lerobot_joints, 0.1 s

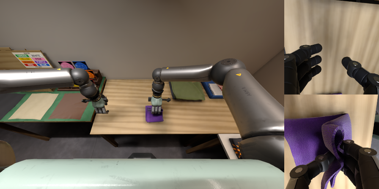R joints 88 18 -114 85 -71 12 -23, 480 -99 836, -24 0 -97, -97 0 24, 0, tips 0 -3 142, 23 12 147, 0 14 150, -23 11 147. L joints 99 54 -116 120 -68 -12 -27, 469 264 903, 14 0 -99, 99 -1 14, 36, tips 0 28 145, 23 -26 147, 0 -26 146, -23 -26 147. Torso joints 769. Base. Head 0 52. Camera 131 1 1489, 61 0 -79, 0 -100 0
{"right_j1.pos": 88.0, "right_j2.pos": 18.0, "right_j3.pos": -114.2, "right_j4.pos": 85.3, "right_j5.pos": -70.6, "right_j6.pos": 12.5, "right_j7.pos": -22.7, "right_grip.pos": 0, "right_thumb_x.pos": 0.0, "right_thumb_y.pos": -3.3, "right_thumb_z.pos": 141.8, "right_index_x.pos": 23.0, "right_index_y.pos": 11.6, "right_index_z.pos": 146.8, "right_middle_x.pos": 0.0, "right_middle_y.pos": 13.9, "right_middle_z.pos": 150.4, "right_ring_x.pos": -23.0, "right_ring_y.pos": 11.2, "right_ring_z.pos": 146.6, "left_j1.pos": 98.7, "left_j2.pos": 53.7, "left_j3.pos": -115.6, "left_j4.pos": 119.7, "left_j5.pos": -67.6, "left_j6.pos": -11.9, "left_j7.pos": -27.2, "left_grip.pos": 29, "left_thumb_x.pos": 0.0, "left_thumb_y.pos": 27.9, "left_thumb_z.pos": 144.8, "left_index_x.pos": 23.0, "left_index_y.pos": -25.9, "left_index_z.pos": 146.7, "left_middle_x.pos": 0.0, "left_middle_y.pos": -26.2, "left_middle_z.pos": 146.5, "left_ring_x.pos": -23.0, "left_ring_y.pos": -26.3, "left_ring_z.pos": 146.6, "t1.pos": 769.3, "forward.pos": 0.0, "left.pos": 0.0, "turn_left.pos": 0.0, "pan.pos": 0.1, "tilt.pos": 52.0}

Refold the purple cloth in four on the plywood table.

{"right_j1.pos": 87.1, "right_j2.pos": 15.8, "right_j3.pos": -115.1, "right_j4.pos": 79.7, "right_j5.pos": -71.1, "right_j6.pos": 15.8, "right_j7.pos": -26.0, "right_grip.pos": 0, "right_thumb_x.pos": 0.0, "right_thumb_y.pos": 15.3, "right_thumb_z.pos": 129.9, "right_index_x.pos": 23.0, "right_index_y.pos": 11.0, "right_index_z.pos": 146.6, "right_middle_x.pos": 0.0, "right_middle_y.pos": -12.0, "right_middle_z.pos": 139.0, "right_ring_x.pos": -23.0, "right_ring_y.pos": 11.1, "right_ring_z.pos": 146.6, "left_j1.pos": 98.7, "left_j2.pos": 53.7, "left_j3.pos": -115.6, "left_j4.pos": 119.7, "left_j5.pos": -67.6, "left_j6.pos": -11.9, "left_j7.pos": -27.2, "left_grip.pos": 29, "left_thumb_x.pos": 0.0, "left_thumb_y.pos": 27.6, "left_thumb_z.pos": 144.7, "left_index_x.pos": 23.0, "left_index_y.pos": -26.2, "left_index_z.pos": 146.7, "left_middle_x.pos": 0.0, "left_middle_y.pos": -27.0, "left_middle_z.pos": 146.5, "left_ring_x.pos": -23.0, "left_ring_y.pos": -26.4, "left_ring_z.pos": 146.5, "t1.pos": 769.3, "forward.pos": 0.2, "left.pos": 0.0, "turn_left.pos": 0.0, "pan.pos": 0.0, "tilt.pos": 52.0}
